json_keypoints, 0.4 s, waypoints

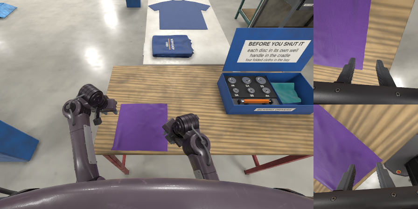R 373 -58 97, 14 22 -97, -72 -64 -25, 42. L 500 235 116, 22 -5 -97, 0 100 -6, 42. Base. Head 0 56. Camera 125 0 748, 56 0 -83, 0 -100 0
{"right": {"points": [356.4, -84.1, 212.8, 395.4, -38.1, 104.5, 350.6, -77.7, 89.2]}, "left": {"points": [473.8, 241.3, 233.4, 499.6, 265.6, 114.6, 499.8, 203.9, 118.2]}, "base": [0.0, 0.0, 0.000], "head": [-0.001, 0.979]}

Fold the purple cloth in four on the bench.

{"right": {"points": [373.0, -76.6, 214.5, 399.0, -29.6, 102.9, 359.5, -75.7, 91.4]}, "left": {"points": [544.3, 241.6, 234.5, 572.9, 260.2, 115.4, 552.0, 202.2, 117.3]}, "base": [-0.2, 0.0, 0.000]}
